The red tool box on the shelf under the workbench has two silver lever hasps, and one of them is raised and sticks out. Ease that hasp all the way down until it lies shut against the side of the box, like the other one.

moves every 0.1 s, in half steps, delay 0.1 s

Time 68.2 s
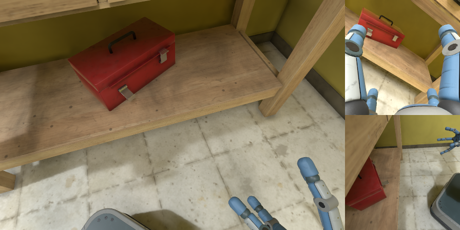C558 R548594267464507593592520534160t500407658i593500658m500593658r407500658e565531190

hold
Rt500508504i496500502m500496502r504500502
Rt500540511i480500508m500480508r520500508
Rt500574507i455500511m500455511r545500511
Rt500597489i444500508m500444508r556500508
Rt500583474i449500503m500449503r551500503
Rt500549477
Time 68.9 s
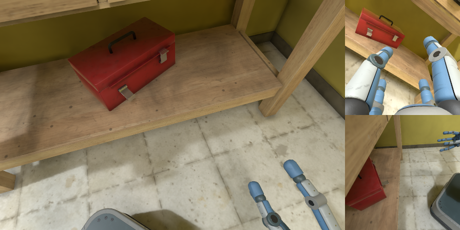C558 R548594267464507593592520534059t500478667i556500668m500556668r444500668e565531190

Rt500519488i493500500m500493500r507500500
Rt500507494i498500499m500496499r502500499
Rt500499500i493500493m500488492r507500493
Rt500489506i490500478m500485477r510500478
Rt500480509i493500461m500489460r507500461
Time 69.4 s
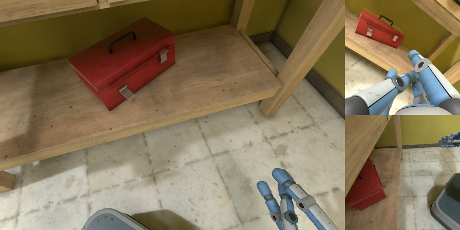C558 R548594267464507593592520534000t500521648i527500667m500533668r473500667e565531190

Rt500483508i499500465m500491463r501500465
Rt500489505i503500475m500493471r497500475
Rt500493502i502500492m500501490r498500492
Rt500496501i502500496m500502496r498500496
Ri501500497m500500497r499500497
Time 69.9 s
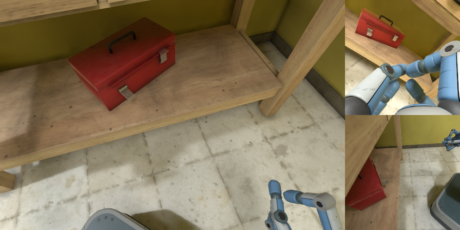C558 R548594267464507593592520534002t500501657i520500627m500522628r480500627e565531190

R491504508500498494500
R480508522502498487500
R464514541503496477500
R451520553504492470500
R440524565505490462500
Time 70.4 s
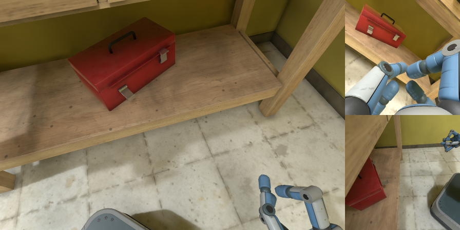C558 R544595272464509593593511535003t500500657i521500624m500521625r479500624e565531193

R433528572506488458500
R424532580506486455500
R420534587507484451500t500501500
R416536591509482446500
R413536594509480444500
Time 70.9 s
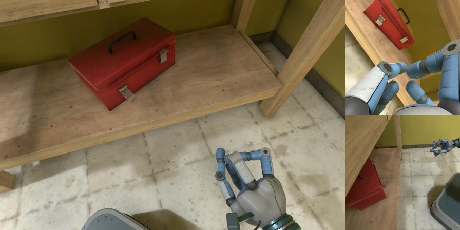C558 R525604292458518589585474545003t500500657i521500624m500521625r479500624e565532215

R409538595510478442500
R407538597512478444500
R407538597513476445500
R407538597513474445500
R410538597515472446500
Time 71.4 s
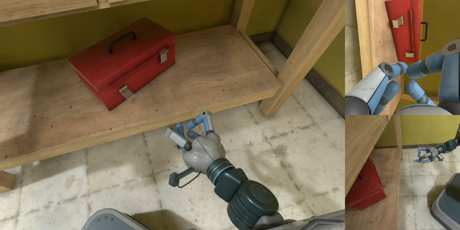C558 R501614316453531582550433554002t500500657i521500624m500521625r479500624e556536251

R412536593516472448500
R416532588516472451500
R422530583515472455500
R430526577513474459500
R437524570512476463500
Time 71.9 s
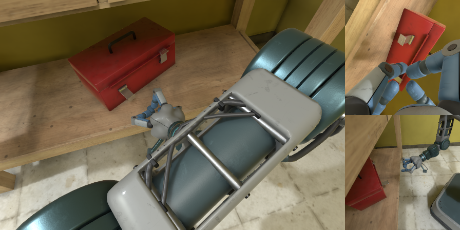C558 R478624339448543574500413550002t500500657i521500624m500521625r479500624e530536285

R447520558510480470500
R459516544509484477500
R476508527506490486500
R490502513
R500500503500500497500
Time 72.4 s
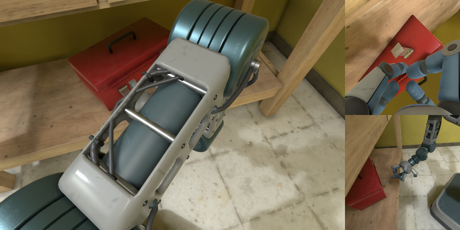C558 R465629353447549569470413540002t500500657i521500624m500521625r479500624e512534297

hold
hold
R497512506
R494528514
R491546520
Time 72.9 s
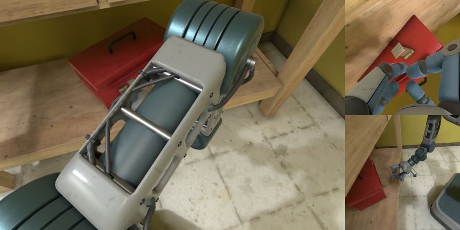C558 R465630353447550569469413540002t500500657i521500624m500521625r479500624e512535298

R491556523
R488558525
R486554525
R484542521
R484530518
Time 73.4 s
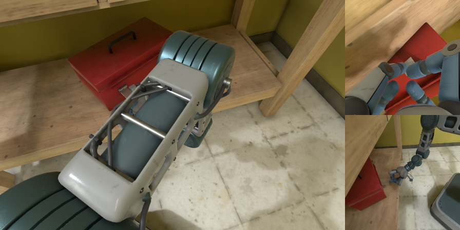C558 R462644360447550568470413539002t500500657i521500624m500521625r479500624e507548302

R486516517
R487506513
R491496508
R494486506
R497478503
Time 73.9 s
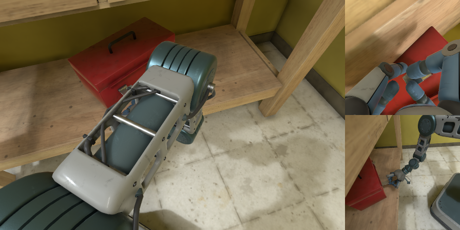C558 R459648363447550569469413540002t500500657i521500624m500521625r479500624e503552303

R499472501
R499466504
R496464504
R496464504
R493466507
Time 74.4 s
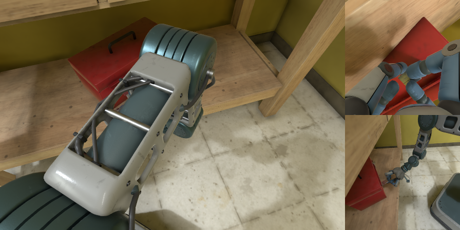C558 R458640364447550569469413540002t500500658i521500624m500521625r479500624e502545304

R491468508
R490470510
R489472511
R489476511
R490482510
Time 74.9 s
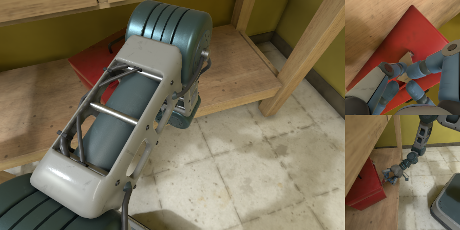C558 R456632366447550569469413540002t500500658i521500624m500521625r479500624e498537304

R490486510
R490490510
R491492508
R494496506
R496498504
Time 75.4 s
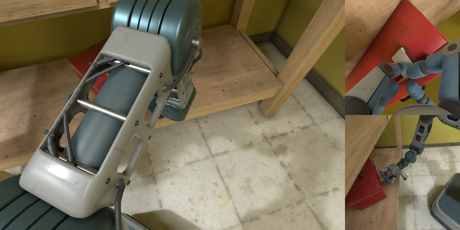C558 R453629369447550569469413540002t500500658i521500624m500521625r479500624e495533304

hold
hold
hold
R506500494
R514500486
R531494472
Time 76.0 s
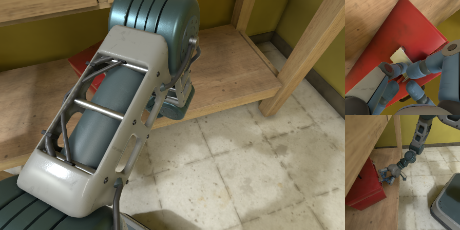C558 R453628369447550569469413540002t500500657i521500624m500521625r479500624e495533305

R546488455
R561482440
R570476428
R573476428
R566476435
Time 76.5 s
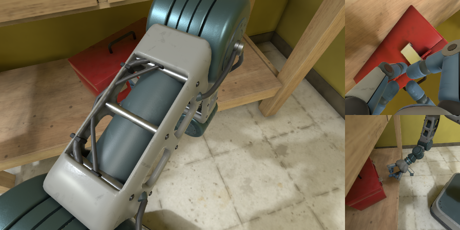C558 R466625356448550569469414540002t500500657i521500624m500521625r479500624e510529297

R550482448
R536488462
R520494480
hold
hold
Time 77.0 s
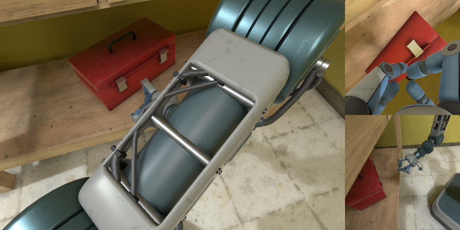C558 R478621344448550569469413540002t500500657i521500624m500521625r479500624e523525288

hold
Rt500495502i502500504m500502504r498500504
Rt500472509i515500521m500515521r485500521
Rt500440509i542500534m500542533r458500534
R500500500t500423500i559500529m500559528r441500529
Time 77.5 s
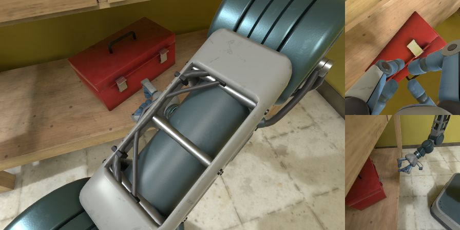C558 R478621344447550569469413540026t500484664i528500637m500529637r472500637e523525288

Rt500436492i553500514m500553514r447500514
hold
Rt500484494
Ri510500498m500510498r490500498
Rt500498499
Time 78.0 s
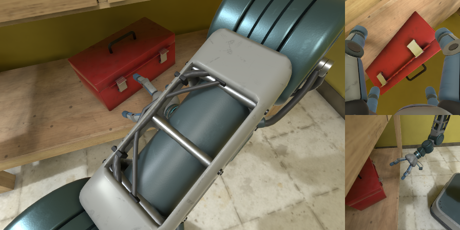C558 R478621344447550569469413540160t500408658i587500659m500588659r413500659e523525288

hold
hold
hold
hold
hold
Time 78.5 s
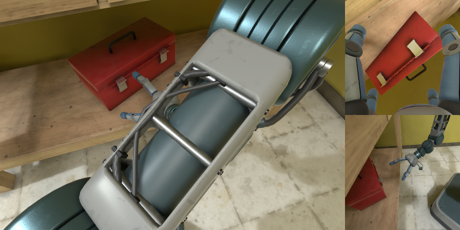C558 R478621344447550569469413540160t500406657i594500657m500594657r406500657e523525288

hold
hold
hold
hold
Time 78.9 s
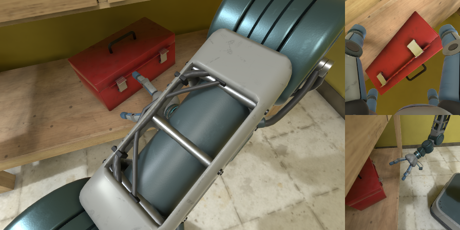C558 R478621344447550569469413540160t500406657i594500657m500594657r406500657e523525288

hold
hold
hold
hold
hold
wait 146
done
